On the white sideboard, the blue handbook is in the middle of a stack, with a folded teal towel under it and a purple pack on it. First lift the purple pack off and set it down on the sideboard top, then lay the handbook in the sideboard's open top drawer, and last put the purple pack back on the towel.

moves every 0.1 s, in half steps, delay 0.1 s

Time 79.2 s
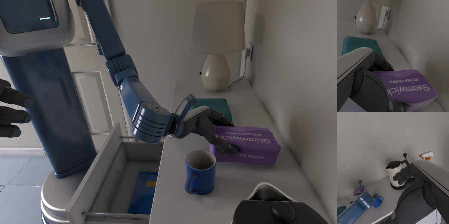C530 R430531332558562553570496429136t521484675i530648677m506649678r482650673l460647646e273536350 L542598381578561485480501402079t522483677i530383678m506381678r482382673l461382655e448565464

L492412539t500495500i500503500
L487432566t500495500m500503500l500502500
L482462589t500495500i500502500m500502500e505534568
L480488602t500495500e502538584
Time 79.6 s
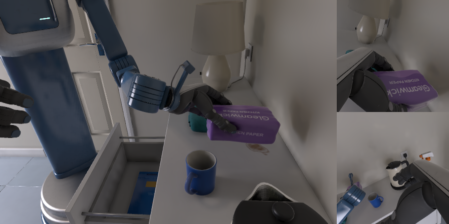C530 R430531332558562553570496429136t521484675i530648677m506649678r482650673l460647646e273536350 L541583386577562484480500402083t522487677i530383679m506382678r482385673l461384655e449568470

L480498607e495538589
L478500607t500492500e490534586
L475500606t500487499i500505499m500503499e490530586
L477500605t500485499i500506499m500504499e483528584
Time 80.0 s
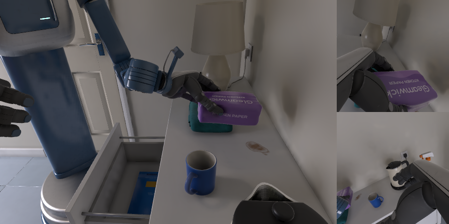C530 R430531333558562553570496429136t521484675i530648677m506649678r482650673l460647646e273536351 L536580409577562484479500402086t521489677i530382679m506382678r482385673l461385655e448577490

L478500607t500487500e475526581
L479504603t500491500i500503500m500502500e473522579
L480510594t500493500e468516573
L484520575t500494500i500502500e450518551
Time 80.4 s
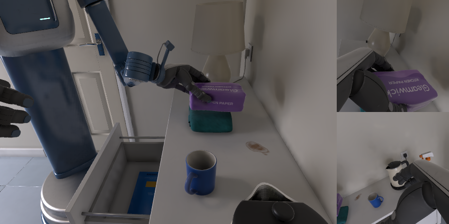C530 R430531333558562553570496429136t521484675i530648677m506649678r482650673l460647646e273536350 L530580431577562484479500402082t521486677i529383678m506383678r482385673l461385655e443583510

L489534555t500495500i500502500m500502500e447516531
L492540532t500495500e466510518
L497534516
L500522506t500494500i500502500m500502500
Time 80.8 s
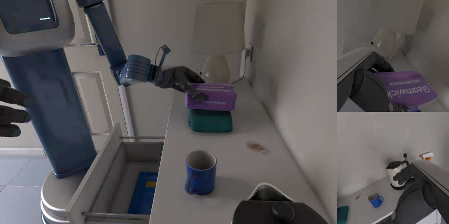C530 R430531333558562553570496429136t521484675i530648677m506649678r482650673l460647646e273536350 L528586442577562484479500402085t521489677i529382678m506382678r482385673l461385655e434586520

L499514503500498500500
L499508503t500494500
Lm500502500
hold
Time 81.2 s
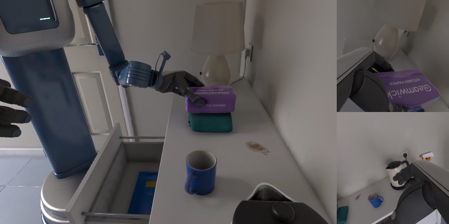C530 R430531333558562553570496429136t521484675i530648677m506649678r482650673l460647646e273536350 L528590443578561485481500402086t521490676i529382678m505382678r482385673l461385655e432586521

hold
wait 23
Lt500497501i501499500m500499500r501500500l500497500
Lt499507501i501489501m500489500r500488501l500491499
Lt499515501i500480501m500479500r500476500l500478496
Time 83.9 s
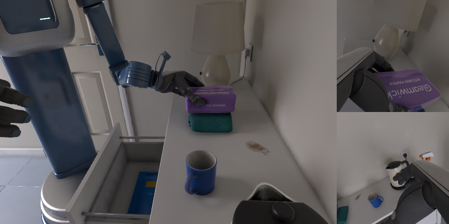C530 R430531333558562553570496429136t521484675i530648677m506649678r482650673l460647646e273536350 L528590443578561485481500402087t522490676i529382678m505382678r482385673l461385655e432586521

Lt499515500i500482500m500480500r500478499l500477494
Lt500512499i500489499r500485499
Lt501506499
Lt501503499r500498500
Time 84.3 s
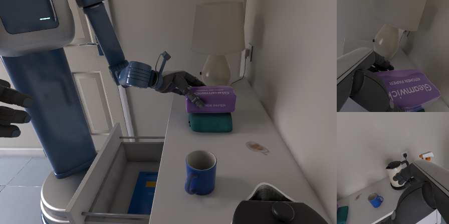C530 R430531332558562553570496429136t521484675i530648677m506649678r482650673l460647646e273536350 L528591443577561485481500402127t521508677i530360679m505360679r482360673l461360650e432586521

hold
L495492504t500499500
L485480505499502498500t500498500
L472464505499504496500t500497501
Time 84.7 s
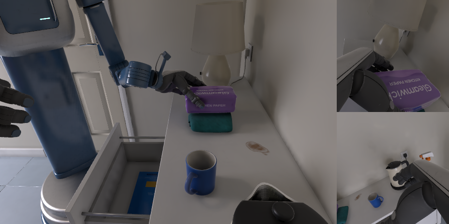C530 R430531333558562553570496429136t521484675i530648677m506649678r482650673l460647646e273536350 L527590443578561485481500402133t522512676i530358679m505358678r482357673l461358649e432586521

L460450507499506496500e498500513
L449442511498508494500e495500523
L440440517497512491500e488500534
L431446522496514489500e472502546
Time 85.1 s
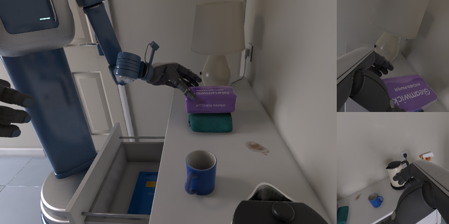C530 R430531333558562553570496429136t521484675i530648677m506649678r482650673l460647646e273536350 L521582444578560482477500403131t522510677i530358679m505358678r482357673l461358649e431586525

L427452528495516487500e439506549
L430462529495516487500e437504556
L438470528495516487500
L453476523496514489500
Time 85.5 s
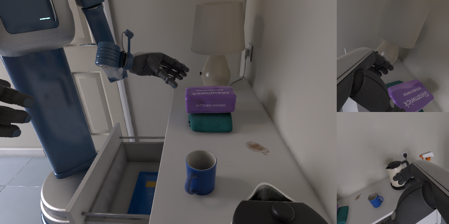C530 R430531333558562553570496429136t521484675i530648677m506649678r482650673l460647646e273536350 L504570449580552470465500406130t522510677i530358679m505358678r482357673l461358649e421587536

L464484519497510492500
L478490510
L491496505499502496500
L499498503499500498500
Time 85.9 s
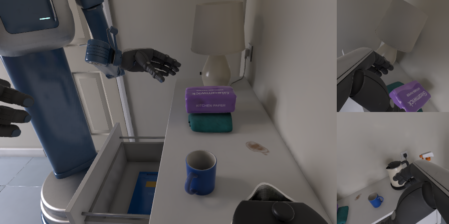C530 R430531333558562553570496429136t521484675i530648677m506649678r482650673l460647646e273536350 L496566452580548463458500409130t522510677i530358679m505358678r482357673l461358649e417586546

hold
hold
hold
hold
